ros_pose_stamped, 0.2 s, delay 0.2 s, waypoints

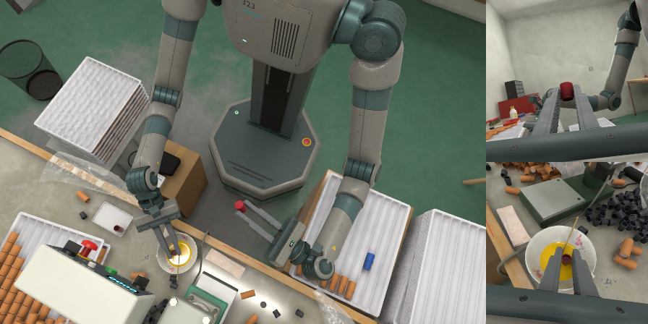R 697 -40 45, 51 54 -67, 72 -69 0, 18. L 523 117 246, -16 -94 30, -99 15 -7, 24. Base. Camera 699 189 1136, -31 -14 -94, -42 91 1
right_pose: {position: {x: 0.6967, y: -0.0399, z: 0.0450}, orientation: {x: -0.840, y: -0.360, z: -0.374, w: 0.160}}
right_gripper: {position: 0.0181}
left_pose: {position: {x: 0.5227, y: 0.1168, z: 0.2455}, orientation: {x: 0.364, y: -0.468, z: 0.541, w: 0.596}}
left_gripper: {position: 0.0242}
base: {forward: 0.0000, left: 0.0000, turn_left: 0.000}

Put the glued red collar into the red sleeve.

right_pose: {position: {x: 0.6957, y: -0.0652, z: 0.0993}, orientation: {x: -0.838, y: -0.363, z: -0.373, w: 0.162}}
right_gripper: {position: 0.0002}
left_pose: {position: {x: 0.5227, y: 0.1169, z: 0.2456}, orientation: {x: 0.364, y: -0.471, z: 0.541, w: 0.594}}
left_gripper: {position: 0.0181}
base: {forward: 0.0003, left: 0.0001, turn_left: 0.000}
